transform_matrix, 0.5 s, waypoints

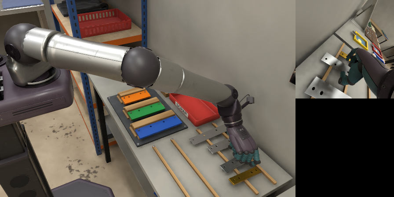R 613 -399 870, 0 -3 -100, 4 -100 3, 26, tips 16 19 107, 16 75 107, 7 44 74, -10 40 66, -22 39 59. Base. Camera 76 -731 1552, 36 71 -61, 89 -46 0
matrix: 0.999 0.039 -0.002 0.613 0.039 -0.999 -0.025 -0.399 -0.003 0.025 -1.000 0.870; gripper: 0.026; thumb: 0.016 0.019 0.107; index: 0.016 0.075 0.107; middle: 0.007 0.044 0.074; ring: -0.010 0.040 0.066; little: -0.022 0.039 0.059
base: 0.000 0.000 0.000

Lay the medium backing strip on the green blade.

matrix: 0.999 0.039 0.001 0.615 0.039 -0.999 -0.032 -0.397 0.000 0.032 -1.000 0.867; index: 0.016 0.075 0.108; middle: 0.006 0.044 0.075; ring: -0.010 0.041 0.065; little: -0.021 0.039 0.058
